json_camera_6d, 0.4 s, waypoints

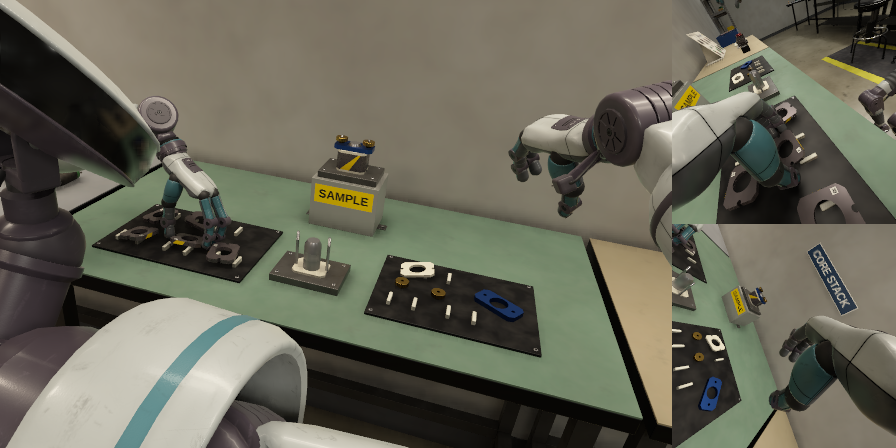R 327 -57 795, 25 55 80, -38 -70 60, 68, tips 21 14 153, 34 102 155, 9 102 155. L -308 23 1077, -14 96 23, -94 -20 29, 74, tips 23 -10 154, 30 -105 155, 6 -104 154. Base. Camera 1412, 9 -89 -44
{"right": {"position": [0.327, -0.057, 0.795], "rotation": [-0.892, 0.450, -0.037, -0.378, -0.701, 0.605], "gripper": 0.068, "thumb": [0.021, 0.014, 0.153], "index": [0.034, 0.102, 0.155], "middle": [0.009, 0.102, 0.155]}, "left": {"position": [-0.308, 0.023, 1.077], "rotation": [-0.325, 0.177, -0.929, -0.936, -0.201, 0.290], "gripper": 0.074, "thumb": [0.023, -0.010, 0.154], "index": [0.030, -0.105, 0.155], "middle": [0.006, -0.104, 0.154]}, "base": [0.000, 0.000, 0.000]}

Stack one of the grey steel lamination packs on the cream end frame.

{"right": {"position": [0.327, -0.057, 0.795], "rotation": [-0.892, 0.450, -0.037, -0.378, -0.701, 0.605], "gripper": 0.069, "thumb": [0.021, 0.014, 0.153], "index": [0.034, 0.102, 0.155], "middle": [0.009, 0.102, 0.155]}, "left": {"position": [-0.307, 0.024, 1.078], "rotation": [-0.327, 0.176, -0.928, -0.936, -0.199, 0.292], "gripper": 0.066, "thumb": [0.021, -0.016, 0.154], "index": [0.029, -0.105, 0.155], "middle": [0.006, -0.097, 0.154]}, "base": [0.000, 0.000, 0.000]}
